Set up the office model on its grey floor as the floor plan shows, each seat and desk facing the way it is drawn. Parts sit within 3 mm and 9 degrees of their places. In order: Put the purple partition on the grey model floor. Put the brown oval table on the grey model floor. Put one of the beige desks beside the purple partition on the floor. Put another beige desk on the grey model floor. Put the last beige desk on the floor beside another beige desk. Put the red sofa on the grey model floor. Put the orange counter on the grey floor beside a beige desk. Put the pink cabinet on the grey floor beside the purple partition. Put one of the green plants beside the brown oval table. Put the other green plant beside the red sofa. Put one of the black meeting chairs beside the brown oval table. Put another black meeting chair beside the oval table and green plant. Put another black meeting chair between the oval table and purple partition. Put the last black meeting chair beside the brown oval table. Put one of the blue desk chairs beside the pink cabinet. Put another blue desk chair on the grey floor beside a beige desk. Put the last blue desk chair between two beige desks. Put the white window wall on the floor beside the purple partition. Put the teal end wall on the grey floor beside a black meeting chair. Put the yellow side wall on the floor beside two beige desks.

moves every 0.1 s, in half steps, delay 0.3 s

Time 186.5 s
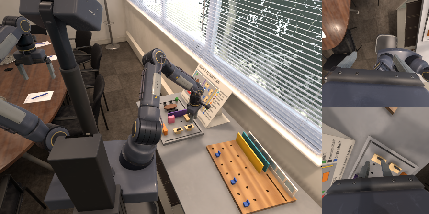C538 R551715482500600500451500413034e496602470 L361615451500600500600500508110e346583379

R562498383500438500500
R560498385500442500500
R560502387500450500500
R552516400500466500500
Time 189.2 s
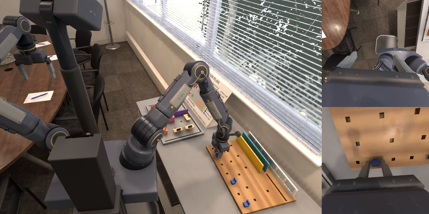C538 R577733434500600499523499403034e538608449 L361615451500600500600500508110e346583379

hold
R498498500500498500466
hold
hold
R500498498
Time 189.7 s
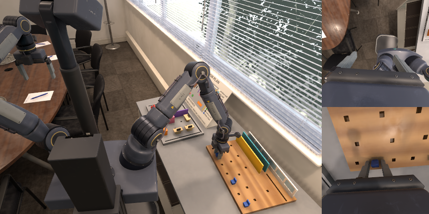C538 R577733434500600499523500403034e538608449 L361615451500600500600500508110e346583379

hold
hold
hold
hold
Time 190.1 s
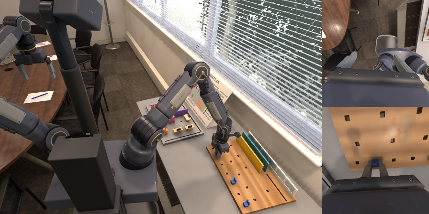C538 R577733434500600499524499403020e538608449 L361615451500600500600500508110e346583379

R500494500
R500482500
R498466502
R492446517
R481436538502496500500
R471448563500470500500
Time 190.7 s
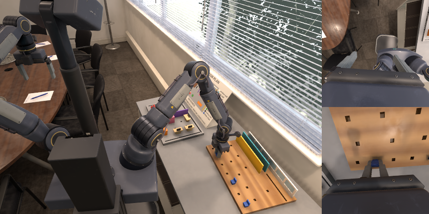C538 R577731434500600499524499403020e536606449 L361615451500600500600500508110e346583379

R463470578500444500500
R468486574500426500500e466484510
R471492567500416500500
R474496557500416500500
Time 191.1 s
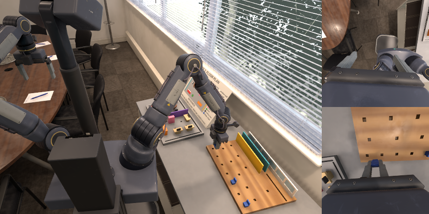C538 R572720444500600500538500408020e525597450 L361615451500600500600500509110e346583379

R474498557502414500500
R474498557502414500500
R474498557500416500500
R474498557500416500500
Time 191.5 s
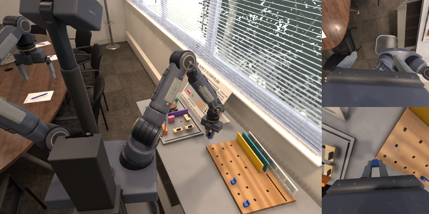C538 R566718459500600500585500447020e522595450 L361615451500600500600500508110e346583379

R472500555500414500500
R471500553500416500500e495504509
R468498554502416500500e494504511
R468498554502416500500
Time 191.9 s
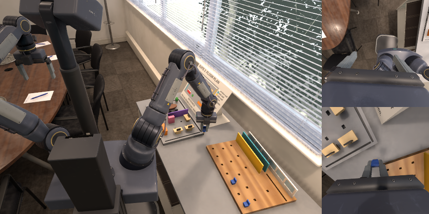C538 R560718472500600500600500510020e521595451 L361615451500600500600500508110e346583379

R466498554500414500500
R465500550500416500500
R463498549502416500500
R461498547502416500500
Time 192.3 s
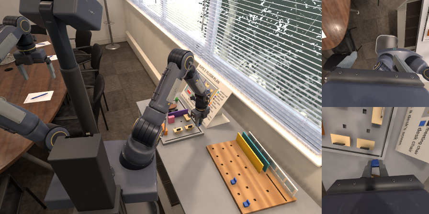C538 R555718482500600500578500562020e520596452 L361615451500600500600500508110e346583379

R457498547500414500500
R449500550500414500500
R440506552502420500500
R443522547502448500500
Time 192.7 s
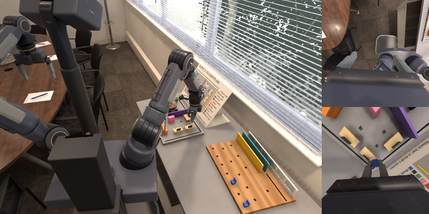C538 R545718495500600500517500598020e521598455 L361615451500600500600500508110e346583379

R450534542500478500500
R468536524500494500500e483528538
R491530507
R500516498
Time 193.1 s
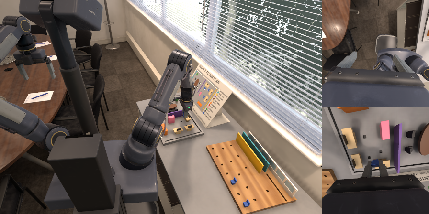C538 R535721505500600500471500596020e520600459 L361615451500600500600500508110e346583379

R501504496500500500500
hold
hold
hold
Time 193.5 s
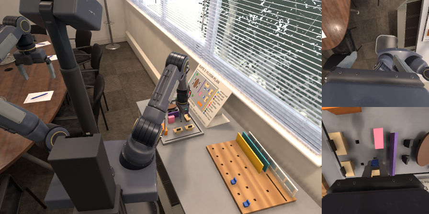C538 R531727508500600500468500595020e518605464 L361615451500600500600500508110e346583379

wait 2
R502506500
R504510501
R502510498
R500508498
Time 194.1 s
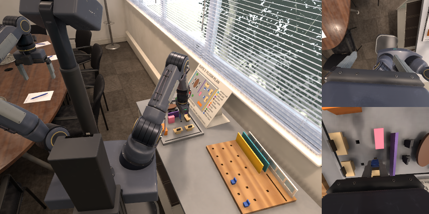C538 R531728508500600500468500595020e518605465 L361615451500600500600500508110e346583379

R500510500
R500512500
R500514498
R500516498
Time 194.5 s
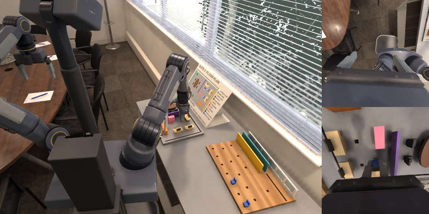C538 R532730508500600500468500595020e518607465 L361615451500600500600500508110e346583379

hold
hold
hold
R500500498500500500514
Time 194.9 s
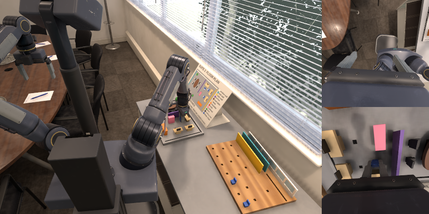C538 R532733508500600500468500595020e519609467 L361615451500600500600500508110e346583379

hold
hold
hold
hold
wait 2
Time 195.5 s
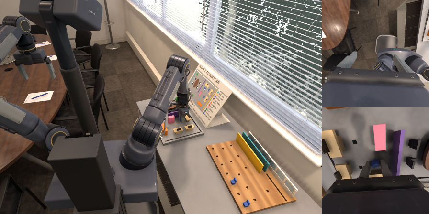C538 R532733508500600500468500595034e519609467 L361615451500600500600500508110e346583379

hold
R498480500
R500458498
R504436486
R512422471502502500500
R529444435500514500500
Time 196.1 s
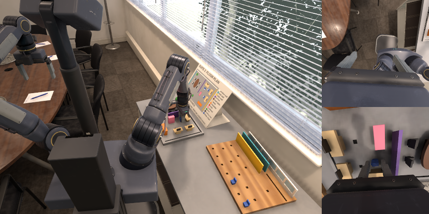C538 R532729508500600500468500595034e518607465 L361615451500600500600500508110e346583379

R546476401500532500500
R551494392500558500500
R548498400500578500500
R545500403498586500500e502482472
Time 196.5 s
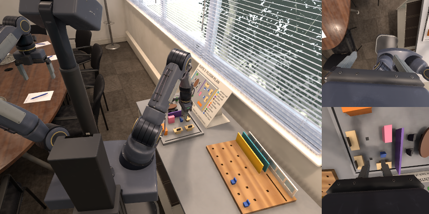C538 R536718498500600500475500597034e519598456 L361615451500600500600500508110e346583379

R543498407498588500500e501486476
R543498407500592500500e505488475
R541500409500588500500
R543498409500588500500
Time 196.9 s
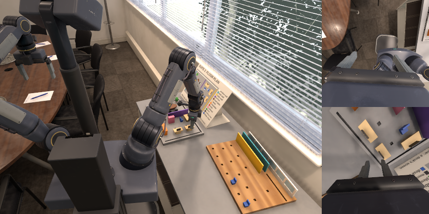C538 R548718474500600500542500591034e522591445 L361615451500600500600500509110e346583379

R543498407500590500500
R543500409500590500500
R545500407498592500500
R543498407498590500500
